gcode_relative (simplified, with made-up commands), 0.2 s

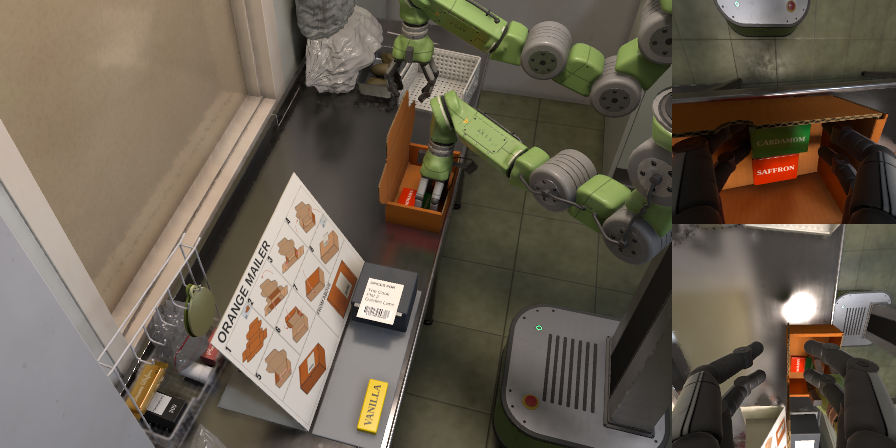R 594 -206 1020, 0 10 -99, -100 2 0, 45, tips 18 -30 147, 18 31 146, -18 31 147, -18 -30 146. L 500 -34 830, 7 18 -98, 7 98 19, 84, tips 18 50 147, 18 -51 146, -18 -49 146, -18 50 147. Base. Camera 350 1057 1998, 23 -62 -75, -96 -29 -5

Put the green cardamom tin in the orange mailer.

T1 G91 G1 X0.0 Y0.0 Z0.0 A0.0 B0.0 C0.0 S44.2
T2 G91 G1 X0.9 Y0.2 Z27.4 A0.0 B0.0 C0.0 S89.2
